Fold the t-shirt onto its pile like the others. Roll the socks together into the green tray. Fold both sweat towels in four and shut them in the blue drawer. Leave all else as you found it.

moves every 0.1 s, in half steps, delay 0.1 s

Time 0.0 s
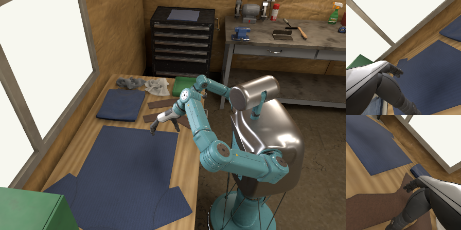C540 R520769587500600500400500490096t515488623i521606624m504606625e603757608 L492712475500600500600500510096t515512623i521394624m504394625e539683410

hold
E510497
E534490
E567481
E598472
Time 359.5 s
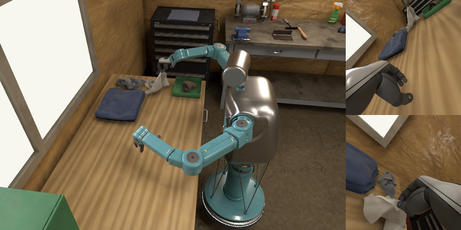C540 R480743666479597515419474553000t516542622i520558625m505556623e579708672 L455770502500600500544500410031t515476624i521430625m504430625e521727439

R503420497506492513500e517480501
R503410497507492515500i500476488e515478499
R503408497507490515500
R503406497506490513500
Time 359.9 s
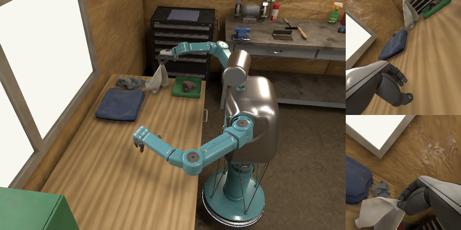C540 R480726666469594518419465547000t516542622i520558625m505556624e582705672 L455770502500600500544500410031t515476624i521430625m504430625e521727439

R507406496506490513500m500490495
R507410496506488513500
R504412494506488511500
R504414492506488511500
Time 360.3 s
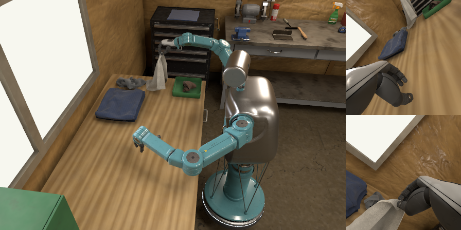C540 R481706665460589519419455539000t516542622i520558625m505556624e584702672 L455770502500600500544500410031t515476624i521430625m504430625e521727439

R507408483506486511500e504470492
R511406475506484511500
R514404466504484511500
R513408458503482509500
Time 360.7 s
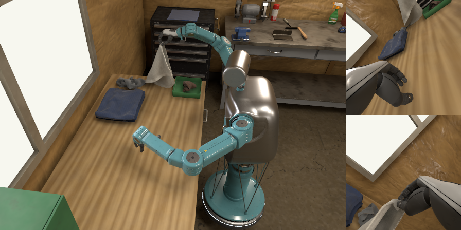C540 R483687661451585518420448529000t516543622i520558625m505556624e584696671 L455770502500600500544500410031t515476624i521430625m504430625e521727439

R514414449503482508500
R515422444503482508500
R512438441500482506500
R509452440501482504500i499475488
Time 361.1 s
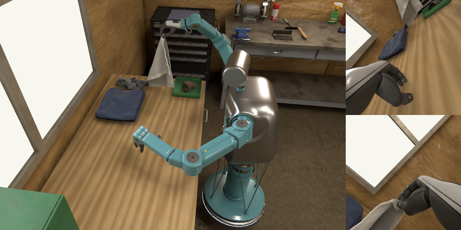C540 R485669650444582512420443517000t517543622i520558625m505556623e582690668 L455770502500600500544500410031t515476624i521430625m504430625e521727439

R506464437501482502500e490474484
R504470431500482500500e490472482
R503476423500482500500
R503478415500482500500t503532482
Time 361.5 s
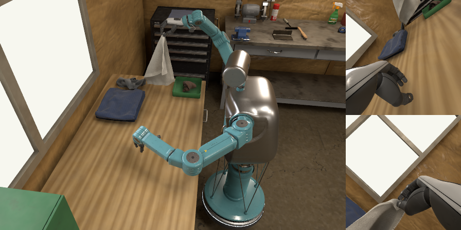C540 R486662636443582505418442506000t517543622i521558625m505556623e580685664 L455770502500600500544500410031t515476624i521430625m504430625e521727439

R500484407500482500500
R497486404500484500500
R496490408500484500500e478474472
R498492418498486501500e483476474
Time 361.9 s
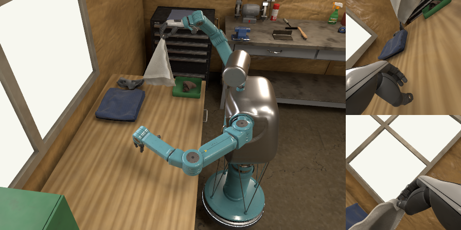C540 R486659616443582498418443496000t517543622i522559625m505556623e575680659 L455770502500600500544500410031t515476624i521430625m504430625e521727439

R499496441498490501500
R500498462
R499500484500496500500
R501500496500498500500
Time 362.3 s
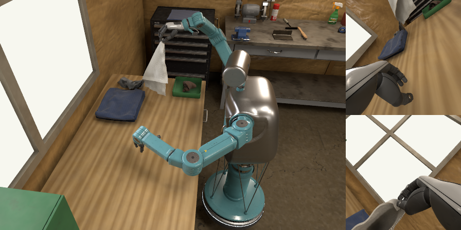C540 R486658604443582494419442492000t518543622i522559625m505556623e572676655 L455770502500600500544500410031t515476624i521430625m504430625e521727439

hold
hold
R500498500
hold
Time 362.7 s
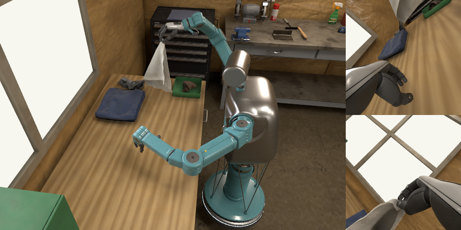C540 R486658604443582494419442491000t518543622i522559625m505556623e571676655 L455770502500600500544500410031t515476624i521430625m504430625e521727439

hold
hold
hold
hold
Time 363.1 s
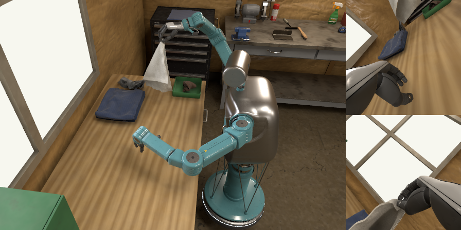C540 R486658604443582494419442491000t518543622i522559625m505556623e571676655 L455770502500600500544500410031t515476624i521430625m504430625e521727439

hold
hold
hold
hold
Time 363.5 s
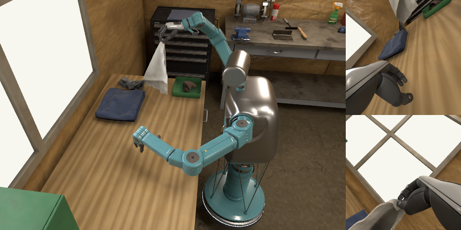C540 R486658604443582494419442491000t518543622i522559625m505556623e571676655 L455770502500600500544500410031t515476624i521430625m504430625e521727439

hold
hold
hold
hold
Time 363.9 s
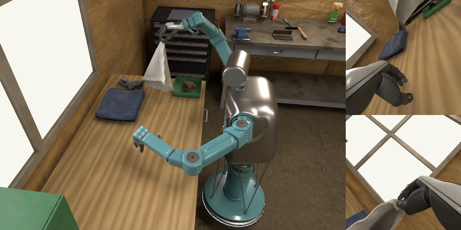C540 R486658604443582494419442491000t518543622i522559625m505556623e571676655 L455770502500600500544500410031t515476624i521430625m504430625e521727439

hold
hold
hold
hold
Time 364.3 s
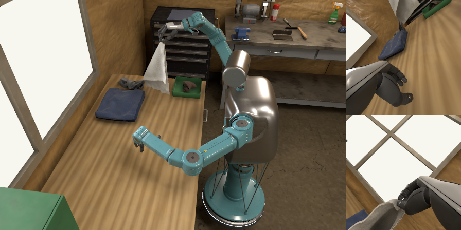C540 R486658604443582494419442491000t518543622i522559625m505556623e571676655 L455770502500600500544500410031t515476624i521430625m504430625e521727439

hold
hold
hold
hold
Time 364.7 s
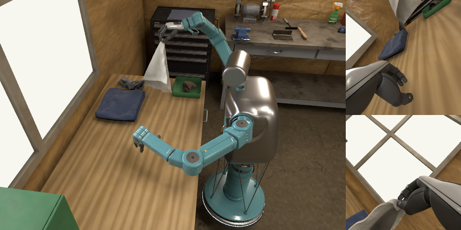C540 R486658604443582494419442491000t518543622i522559625m505556623e571676655 L455770502500600500544500410031t515476624i521430625m504430625e521727439

hold
hold
hold
hold
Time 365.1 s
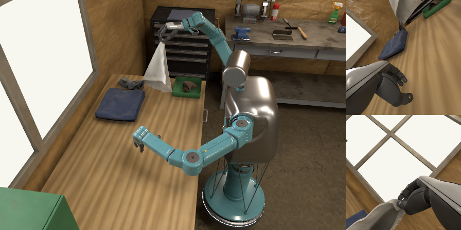C540 R486658604443582494419442491000t518543622i522559625m505556623e571676655 L455770502500600500544500410031t515476624i521430625m504430625e521727439

hold
hold
hold
hold
